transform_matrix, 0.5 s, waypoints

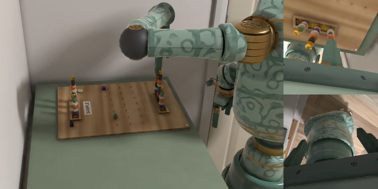R 228 -60 715, 0 0 -100, 0 -100 0, 110. L 417 157 961, 0 0 -100, 73 -69 0, 0. Base. Camera -252 1215 1583, 49 -71 -50, -81 -59 3
right matrix: 1.000 0.000 -0.001 0.228 0.000 -1.000 0.000 -0.060 -0.001 0.000 -1.000 0.715; gripper: 0.110
left matrix: 0.686 0.727 0.000 0.417 0.727 -0.686 0.001 0.157 0.001 -0.001 -1.000 0.961; gripper: 0.000
base: 0.000 0.000 0.000

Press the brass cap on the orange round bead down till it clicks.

left matrix: 0.686 0.727 0.000 0.416 0.727 -0.686 0.002 0.157 0.002 -0.001 -1.000 0.942
